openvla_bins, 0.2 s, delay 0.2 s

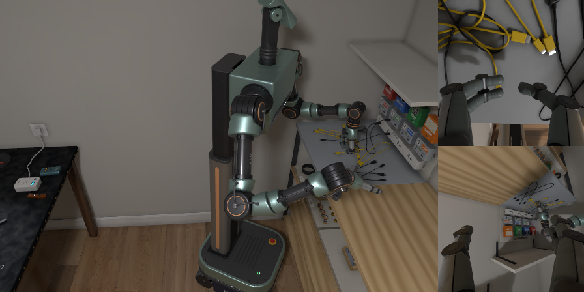R 488 120 1184, 60 12 79, -68 -44 59, 126, tips 0 -75 146, 12 74 147, -12 74 147. L 644 21 1716, 1 80 60, 5 60 -80, 21, tips 0 20 129, 12 -18 130, -12 -19 131. Base. Camera 1096, 0 -80 -60

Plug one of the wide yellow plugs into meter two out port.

129 128 128 128 128 128 255 128 128 128 128 128 128 128 128 128 128 128 128 128 128 128 43 128 128 128 128 128 128 128 128 128 135 132 147
